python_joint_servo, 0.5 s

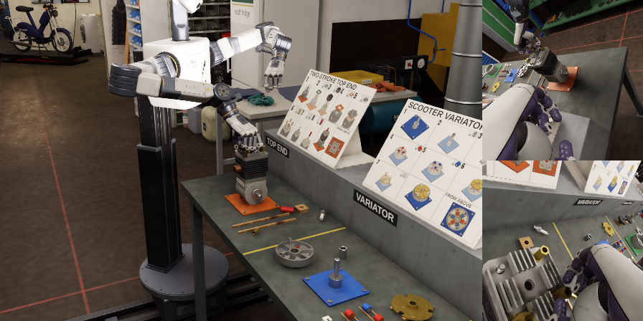R joints 114 73 -125 125 53 -59 69, 497 -316 216, -1 0 -100, 100 -9 -1, 10, tips 17 29 106, 18 66 107, 6 43 72, -10 41 63, -22 39 56. L joints 119 64 -111 125 123 -55 -34, 396 152 322, -1 0 -100, -7 100 0, 15, tips 17 -26 106, 17 -68 107, 7 -43 74, -10 -40 66, -22 -40 59. Torso joints 804. Base. Camera 1137 -1717 787, -40 84 -36, 91 43 -1
right.servo_j([1.984, 1.271, -2.184, 2.181, 0.934, -1.028, 1.212])
right.gripper.move(0.010)
right.move_thumb(0.017, 0.029, 0.106)
right.move_index(0.018, 0.066, 0.107)
right.move_middle(0.006, 0.043, 0.072)
right.move_ring(-0.010, 0.041, 0.063)
right.move_little(-0.022, 0.039, 0.056)
left.servo_j([2.073, 1.109, -1.941, 2.176, 2.148, -0.959, -0.595])
left.gripper.move(0.015)
left.move_thumb(0.017, -0.026, 0.106)
left.move_index(0.017, -0.068, 0.107)
left.move_middle(0.007, -0.043, 0.074)
left.move_ring(-0.010, -0.040, 0.066)
left.move_little(-0.022, -0.040, 0.059)
torso.move(0.804)
base.move(0.000, 0.000, 0.000)

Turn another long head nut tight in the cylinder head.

right.servo_j([1.939, 1.350, -2.132, 1.974, 1.630, -0.713, -0.113])
right.gripper.move(0.011)
right.move_index(0.017, 0.066, 0.107)
right.move_middle(0.006, 0.044, 0.073)
right.move_ring(-0.010, 0.040, 0.066)
right.move_little(-0.021, 0.039, 0.058)
left.servo_j([2.069, 1.107, -1.943, 2.176, 2.144, -0.955, -0.595])
left.move_middle(0.006, -0.043, 0.074)
left.move_little(-0.021, -0.040, 0.059)
torso.move(0.806)
